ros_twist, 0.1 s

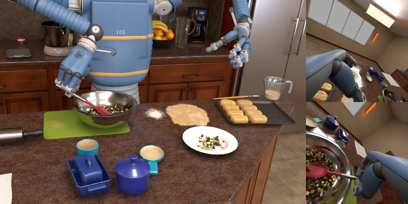R 649 -352 1053, -8 -31 -95, 86 -50 9, 0, tips 29 56 175, 34 90 179, 11 70 104, -17 50 139. L 696 375 1242, 15 -86 -49, -99 -14 -4, 154, tips 26 17 196, 37 -167 198, 7 -168 200, -22 -169 194. Camera 2064 -459 1643, -86 31 -40, 31 95 6

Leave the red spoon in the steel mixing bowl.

right_twist: {linear: {x: 0.001, y: 0.004, z: -0.020}, angular: {x: 0.00, y: 0.00, z: 0.00}}
right_gripper: {position: 0.000}
right_thumb: {thumb_x: 0.000, thumb_y: 0.000, thumb_z: 0.000}
right_index: {index_x: 0.000, index_y: 0.000, index_z: 0.000}
right_middle: {middle_x: 0.000, middle_y: 0.000, middle_z: 0.000}
right_ring: {ring_x: 0.000, ring_y: 0.000, ring_z: 0.000}
left_twist: {linear: {x: 0.000, y: 0.000, z: 0.000}, angular: {x: 0.00, y: 0.00, z: 0.00}}
left_gripper: {position: 0.154}
left_thumb: {thumb_x: 0.000, thumb_y: 0.000, thumb_z: 0.000}
left_index: {index_x: 0.000, index_y: 0.000, index_z: 0.000}
left_middle: {middle_x: 0.000, middle_y: 0.000, middle_z: 0.000}
left_ring: {ring_x: 0.000, ring_y: 0.000, ring_z: 0.000}
